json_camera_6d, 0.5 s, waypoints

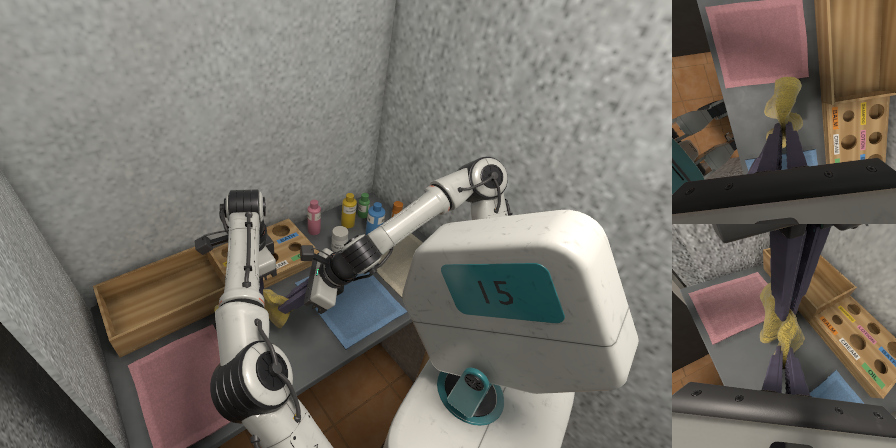R -117 189 896, -64 50 58, 11 -68 72, 6. L -180 156 863, -7 72 69, -57 -60 56, 8. Base. Camera 1666, 4 -75 -66
{"right": {"position": [-0.117, 0.189, 0.896], "rotation": [-0.758, -0.527, -0.384, 0.111, -0.685, 0.720], "gripper": 0.006}, "left": {"position": [-0.180, 0.156, 0.863], "rotation": [-0.818, 0.355, -0.454, -0.571, -0.597, 0.563], "gripper": 0.008}, "base": [0.000, 0.000, 0.000]}

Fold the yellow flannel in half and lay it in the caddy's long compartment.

{"right": {"position": [-0.135, 0.161, 0.916], "rotation": [-0.751, -0.306, -0.585, -0.187, -0.751, 0.633], "gripper": 0.007}, "left": {"position": [-0.194, 0.142, 0.877], "rotation": [-0.818, 0.356, -0.452, -0.562, -0.663, 0.495], "gripper": 0.008}, "base": [0.000, 0.000, 0.000]}
